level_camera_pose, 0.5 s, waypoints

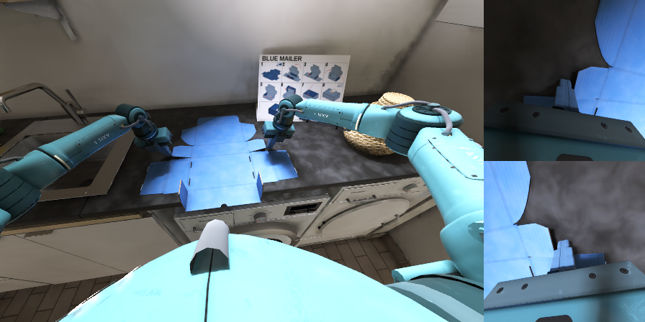R 120 460 519, -18 97 18, 98 15 15, 0. L -300 458 470, 12 96 23, 98 -15 11, 0. Base. Head -8 47. Camera 478, 0 73 68, 100 0 0
R530615380482597518598515515000 L425615367512596523598485511000 B500500500 E500500

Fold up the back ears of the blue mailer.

R525611379469594516594529516000 L430611368526593526595471509000 E499499
